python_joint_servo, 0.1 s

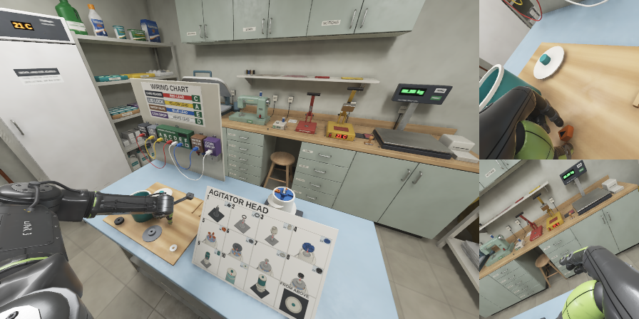R joints 66 104 -47 113 -57 36 -122, 441 -365 470, 40 83 -38, 90 -44 -4, 96, tips 15 -12 123, 21 106 124, 4 106 125, -13 107 122, -28 104 102. L joints 83 77 -120 100 36 -63 111, 405 532 28, -3 5 -100, -48 -88 -3, 13, tips 15 -27 124, 15 -67 126, 6 -43 74, -10 -40 66, -21 -39 59. Torso joints 459. Base. Camera 102 37 650, 77 35 -53, 41 -91 0
right.servo_j([1.144, 1.817, -0.822, 1.976, -1.003, 0.633, -2.127])
right.gripper.move(0.096)
right.move_thumb(0.015, -0.012, 0.123)
right.move_index(0.021, 0.106, 0.124)
right.move_middle(0.004, 0.106, 0.125)
right.move_ring(-0.013, 0.107, 0.122)
right.move_little(-0.028, 0.104, 0.102)
left.servo_j([1.443, 1.342, -2.094, 1.740, 0.630, -1.104, 1.936])
left.gripper.move(0.013)
left.move_thumb(0.015, -0.027, 0.124)
left.move_index(0.015, -0.067, 0.126)
left.move_middle(0.006, -0.043, 0.074)
left.move_ring(-0.010, -0.040, 0.066)
left.move_little(-0.021, -0.039, 0.059)
torso.move(0.459)
base.move(0.000, 0.000, 0.000)

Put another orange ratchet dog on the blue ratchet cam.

left.servo_j([1.456, 1.249, -2.089, 1.670, 0.743, -1.232, 1.824])
left.move_index(0.015, -0.068, 0.126)
left.move_middle(0.006, -0.044, 0.074)
left.move_little(-0.022, -0.039, 0.059)
